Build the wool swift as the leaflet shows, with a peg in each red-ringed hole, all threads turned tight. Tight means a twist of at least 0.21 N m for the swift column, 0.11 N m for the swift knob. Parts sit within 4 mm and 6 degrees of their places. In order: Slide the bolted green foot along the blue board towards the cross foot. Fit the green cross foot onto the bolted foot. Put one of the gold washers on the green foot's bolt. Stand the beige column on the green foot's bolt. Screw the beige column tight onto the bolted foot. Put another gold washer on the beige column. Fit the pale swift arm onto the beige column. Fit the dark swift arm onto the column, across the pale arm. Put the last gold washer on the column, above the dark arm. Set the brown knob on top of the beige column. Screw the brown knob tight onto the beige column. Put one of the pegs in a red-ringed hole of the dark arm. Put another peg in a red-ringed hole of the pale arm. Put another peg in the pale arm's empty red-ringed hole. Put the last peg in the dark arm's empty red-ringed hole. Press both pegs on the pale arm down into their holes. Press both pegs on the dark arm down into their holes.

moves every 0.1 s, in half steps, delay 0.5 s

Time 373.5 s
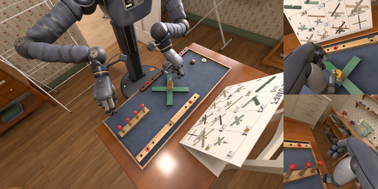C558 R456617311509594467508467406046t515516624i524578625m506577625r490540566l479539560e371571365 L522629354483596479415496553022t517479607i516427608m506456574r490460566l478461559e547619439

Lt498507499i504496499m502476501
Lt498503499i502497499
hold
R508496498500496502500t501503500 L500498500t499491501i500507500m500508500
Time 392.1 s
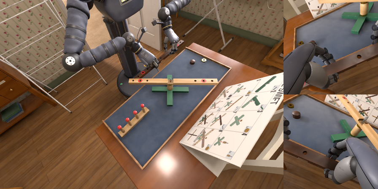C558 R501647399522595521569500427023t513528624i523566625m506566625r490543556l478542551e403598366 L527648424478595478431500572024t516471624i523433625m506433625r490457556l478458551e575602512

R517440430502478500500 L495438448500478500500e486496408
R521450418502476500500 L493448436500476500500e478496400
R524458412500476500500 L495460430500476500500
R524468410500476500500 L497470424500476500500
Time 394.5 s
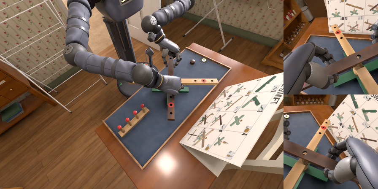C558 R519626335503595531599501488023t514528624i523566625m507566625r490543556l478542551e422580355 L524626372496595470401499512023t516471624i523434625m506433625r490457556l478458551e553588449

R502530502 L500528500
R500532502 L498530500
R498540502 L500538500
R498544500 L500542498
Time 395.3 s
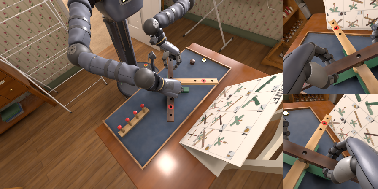C558 R519631336502594533599503486023t517528624i523565624m507565624r490543556l478542551e425582356 L524631372493595471401496513023t515471624i523434625m506434625r490457556l478458551e553590451

Rt499515495m500497499 Lt502488496
Rt498515495
R500502496500502492500i500495498e488500500 L502502498498500492500
R500502496498502484500m500498499 L502502498496500484500
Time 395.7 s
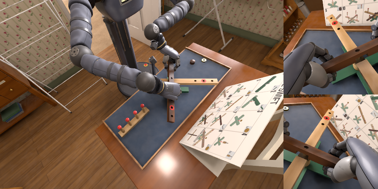C558 R519637336500594533599504487011t519534622i523561623m505559622r489544556l478542551e425585357 L524637372492596473401495514009t513464622i523440624m506442622r490456556l478458551e552593451

R498502498498502480500 L502500498496500480500
R498502498500502478500t498515495 L502500498496500480500t503487496e492490488
R500502498500502478500 L502500500496498480500
R500502498500502480500t498514495 L500500500496498480500
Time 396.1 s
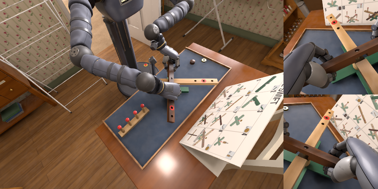C558 R519637336501594533599504487010t518534623i522561624m506558623r489544556l478542551e425585357 L524637372492596473401496514009t513465622i523440624m506443623r490456556l478458551e552593451

R500500498498502480500m500499499 L500502500496500480500
R500500498498502480500 L502500500496500480500
R498500498500502478500t498514495 L502500500494500480500e486508494
R500500498500502478500 L500500500494500480500e484520500
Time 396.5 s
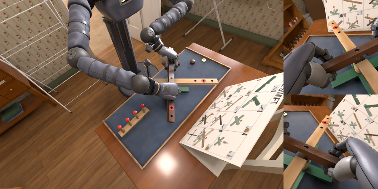C558 R520637336515594531598488487010t517534623i523561624m506558623r489544556l478542551e419587358 L524637372506595471402511515009t513465622i523440624m506443623r490456556l478458551e550592449

R500500498500502480500 L500500500494500480500e480526502
R498500498500502480500 L500500500496500480500e480526502
R498500500498500478500t498513496 L500500500496500480500t503487496e482524504
R498500500498500480500 L500500502494500482500e482522504
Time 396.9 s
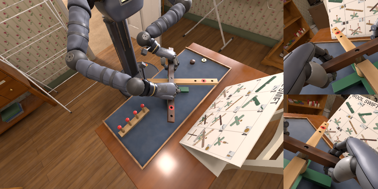C558 R520637336529591528596474486010t517535622i523561624m506559623r489544556l478542551e415591360 L525637372521593469405527514009t514465622i523440624m506443623r490456556l478458551e548591447

R500500498500502488500t497513495
hold
R500498498502500498500 L500498500498500500500
Rt498513496
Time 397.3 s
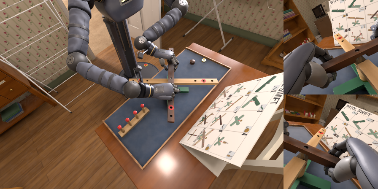C558 R521637336543586526590459486010t516535622i523561624m506559623r489544556l478542551e411596363 L526637372535588467410541514009t514465622i523440624m506443623r490456556l478458551e544595447

Lt503487496
hold
R500498500502500498500 L498500502496498498500e496512504
R498498502500498496500 L496502504494498496500e492518506
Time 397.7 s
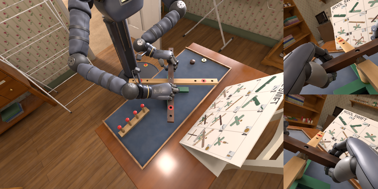C558 R521637336550583525587452487010t515535622i523561624m506559623r489544556l478542551e410600366 L526637372540585466413547514009t514465622i523440624m506443623r490456556l478458551e541598447

R498500502
R500502500 L498502502e494514508
R500504500 L500506502e494520512
R500504502 L500506502t504487496e494518510
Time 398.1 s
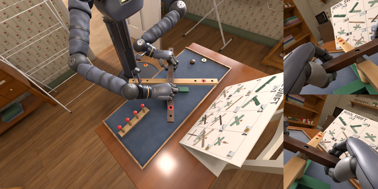C558 R521637336550583525587452487010t515535623i523561624m506559623r489544556l478542551e410600366 L526636372541585465413547514009t514465622i523440624m506443623r490456556l478458551e541598447

R500504500 L500504502e496516508
R500504500 L500504502e496514508
R500506500 L500506500t503487496i500507498e496510506
R500506500 L500506500
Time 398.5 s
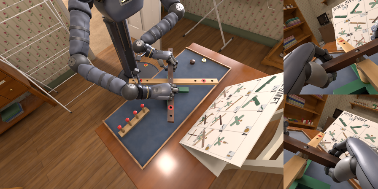C558 R521637336551583525586451488010t514535623i523561624m506559623r489544556l478542551e409601366 L525637372542583465414549512009t514465622i523440624m506443623r490456556l478458551e540601448

Rm500499500
hold
hold
hold
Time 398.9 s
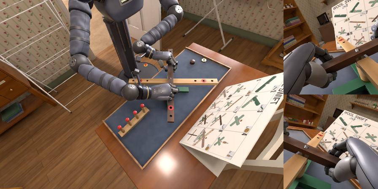C558 R521639336551583525586451488010t514535623i523561624m506559623r489544556l478542551e410602366 L525638372542583465414549512009t514465622i523440624m506443623r490456556l478458551e538604450

R500502500 L500502502
R498504500 L500504502
R498508500 L500506500
R500508500i499494498 L500506500e496512508
R500508500 L500506500t503487496e492518512
R500508500 L500508500e494516510
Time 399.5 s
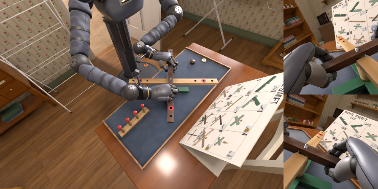C558 R521639336551583524586451488010t514535623i523561624m506559623r489544556l478542551e410602367 L525639372542583465414549512009t514465622i524440624m506443623r490456556l478458551e538605451

R500506500 L498506500e496510506
R500506500 L498504500
L500502500
R498502500 L500502500
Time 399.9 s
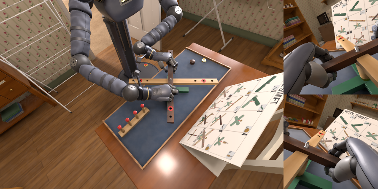C558 R521641336551583524586451488010t514535623i523561624m506559623r489544556l478542551e410603367 L525640372542583465414549512009t515465622i524440624m506443623r490456556l478458551e537606451

hold
R500500500 Li498508497
hold
R500500500
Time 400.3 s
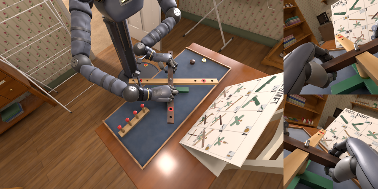C558 R521642336551583525586451488010t514535623i523561624m506559623r489544556l478542551e411603367 L525642372542583465414549512009t515465622i524440624m506443623r490456556l478458551e536608453

R500500500502500500500t499510497i500496499 L500500500500500500500t503490497i499506498
Rt500503499i500499500r500500501 Lt501497499i500502499m500500499
Rt500499500i500501500m500501500r500500501 Lt500501500i500499500m500499500
Rt500498500i500502500m500502500r500500501 Lt500502500i500498500m500498500
Rt500497500i500503500m500504500r500500499 Lt500503500i500497500m500497500
Rt500497500i500504500m500504500r500500499 Lt500503500i500496500m500496500
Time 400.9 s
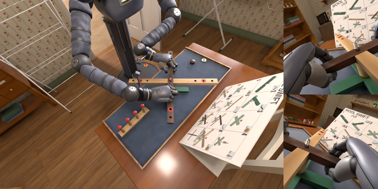C558 R521642336551583525586451488010t514535623i523561624m506559623r489544556l478542551e411604368 L525642372542583465414549512009t515465623i523440624m506443623r490456556l478458551e536608453

Rt500485501i500513501m500514501r500498503l500498504 Lt500514501i501487501m500485502r500500503l500501504
Rt500484501i500513501m500515502r500499503l500499503 Lt500516501i501486501m500483502r500501504l500501503
Rt501488501i501510501m500512502r500499505l501498506 Li501489501m500486502r500503507l501502505
Rr501497505l501499504 Lr500502504l500500503
Rt501498500i500502500m500503500r501497506l500500503 Li500498500r500501503l500500503
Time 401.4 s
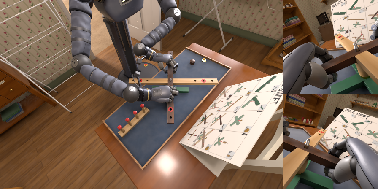C558 R521642336551582525586451488017t514531623i523564624m506562623r490544556l478542551e411604368 L525642372542583465414549512016t514469623i523437624m506440623r490457556l478458551e536608453

Rt500499500i500501500r500498506l500500502 Lm500499500r500501504l500500503
Rr500499506 Lt501501501i500499500r500501505l500500502
Rr500500506 Lr500501506l501500501
Rr500501506l501500501 L504506500r500500506l501500501
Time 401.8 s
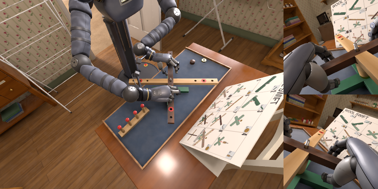C558 R521642336551582525586451488046t515516624i524578625m506577625r490542559l478539556e411603367 L525642372542583464414549512047t514484624i524422626m506423625r490459560l478460555e536608453

Rr499501506 Lr500500507
Rr499501505 Lr499500507l500501501
hold
hold
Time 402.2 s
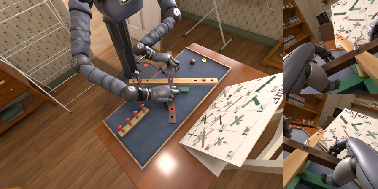C558 R520641336551582524586450488050t515515624i524579625m506580625r490539564l478539558e411603367 L525642372542583465414549512050t515486624i524421626m506421625r490460563l478460558e536608452

Rr500501503
R504510502 L506508500r500499503
R502504502r500501502 L502502500
R498496500 L500496502
R490484500 L492484504r501500501
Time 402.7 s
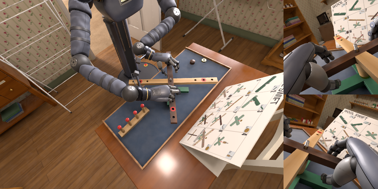C558 R520641336551582524586450488050t515514624i524579625m506580625r490540567l479539559e410603367 L525641372543583465414549512050t515486625i524421626m506421625r489460567l478461560e536608452

R484472498 L486472508r501500501
R480466496r500500498 L480464510r500500499
R480466496e476476490 L480466508500502500500r500500496e480524512
R486480498e484480492 L488480504e476532518
Rr500499499e494494498 L498496502r500500498
hold
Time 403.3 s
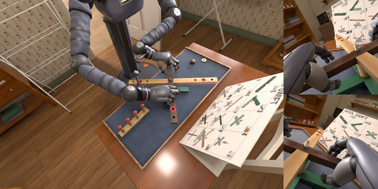C558 R519640336551583525586451488050t515514624i524579625m506580625r490541569l479539559e409602367 L524640373542584465414549512050t515486625i524421626m506421625r490460570l478461560e536608452

R502500500r500500499
hold
Lt500503500i499496500m500504498
Lt500511501i497487501m499521488
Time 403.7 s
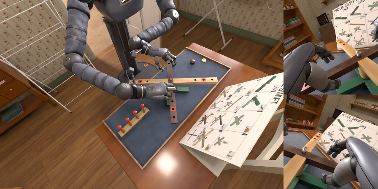C558 R515634335551582525586451488050t515514624i524579625m506580625r490541567l479539559e404598365 L520633375542584465414549513050t515486625i524421626m506421625r490460567l478461560e533611454

Lt500519500i495482500m499533469
Lt500521498i494479498m500528461
Lt500515497i494486497m501513468
Lt500508498
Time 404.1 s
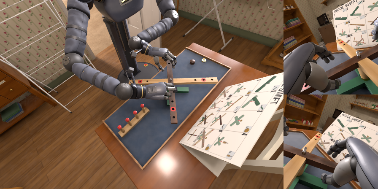C558 R515633335551582525586451488050t515514624i524579625m506580625r490540566l479539559e404598365 L520633374542583464414549513050t515486625i524421626m506421625r490460566l478461560e533611454

Lm500502493
Lm500500495
hold
L500498500t500491501i500504501
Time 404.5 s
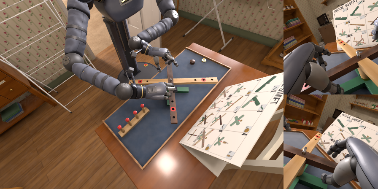C558 R515634335551582525586451488050t515514624i524579625m506580625r490540566l479539559e404598365 L520633374542583464414549513065t515507624i518398625m506456588r490460566l478461560e533611454

R500498500 L500490500t500484501i500512502e496504502
L500478500t500484498i500512502e492508504
R500498500 L500468502t500487492i500513495e486512506
R500496502498500502500 L504460502502502502500t501487483i500511490e490512508
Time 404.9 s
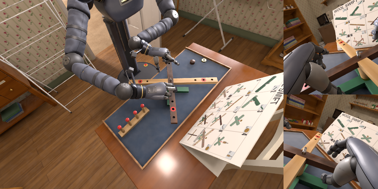C558 R515633335551582525586451488050t515514624i524579625m506580625r490540566l479539559e404598365 L520633374542583464414549513072t515512623i515394624m506457576r490460566l478461560e533611454

R498490502492504506500 L520466508508510512500i501512483e528496512
R492484500484508512500 L540476517514520522500t500493491i501511487e558494527
R478480498476512518500 L567486531514530526500i501504493e583504557
R464478497468518523500 L587494540510534524500t500496499i500503498e595508582
